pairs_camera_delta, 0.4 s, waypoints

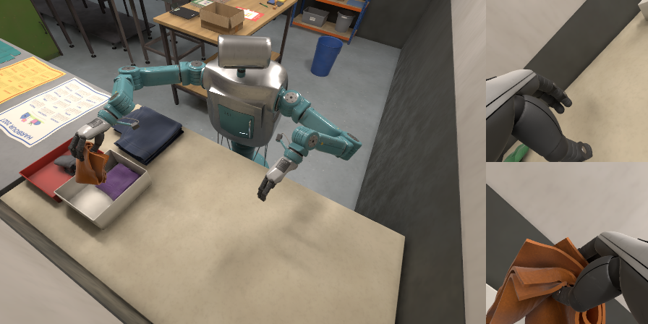R -539 -19 781, -37 89 28, -36 13 -92, 11, tips 15 36 123, 20 63 125, 4 62 124. L 86 101 798, -23 74 63, 59 -41 70, 60, tips 15 -10 125, 21 -84 125, 4 -84 125. Base. Camera 1684, 7 -61 -79

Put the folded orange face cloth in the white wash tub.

R: position x=+1 y=-1 z=+0 rotation rx=-0.1 ry=+0.0 rz=+0.0 grip=-10 thumb thumb_x=+2 thumb_y=+20 thumb_z=-8 index index_x=+0 index_y=-16 index_z=-6 middle middle_x=+0 middle_y=-6 middle_z=-3 | L: position x=+1 y=+0 z=+0 grip=+1 thumb thumb_x=+0 thumb_y=+0 thumb_z=+0 index index_x=-1 index_y=+0 index_z=+0 middle middle_x=+0 middle_y=+1 middle_z=+0 | base forward=+41 left=-24 turn_left=+1.2
